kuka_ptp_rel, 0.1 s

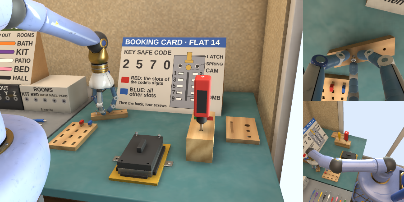R joints -26 81 -54 63 63 64 84, 653 16 793, 0 0 -100, -36 -93 0, 18, tips 0 -17 146, 15 8 147, -15 9 146. Torso joints 583. Base. Camera -249 -402 1197, 90 23 -36, 24 -97 -4

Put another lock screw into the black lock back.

GRIP(14.5)
SET_thumb({thumb_x 0.0, thumb_y 2.9, thumb_z 0.0})
SET_index({index_x -3.0, index_y -0.8, index_z -0.1})
SET_middle({middle_x 2.3, middle_y -1.1, middle_z -0.1})
